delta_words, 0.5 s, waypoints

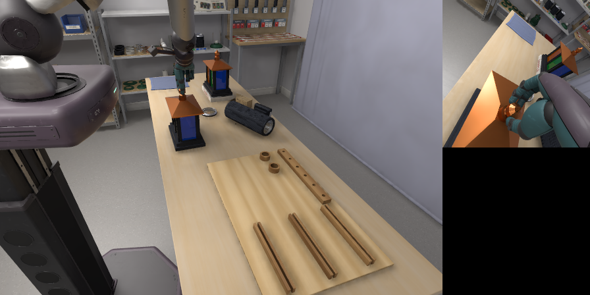R -155 357 925, 0 100 -1, -21 1 98, 21, tips 14 28 124, 24 64 125, 6 65 125, -10 40 63, -21 39 57. Base. Camera 578, 0 56 83, 100 -1 0

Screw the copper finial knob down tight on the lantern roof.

R right 2 up 2 away 2 cw 66 close 15t504514496i499496499m500494498r500500495l500501496 B500500500
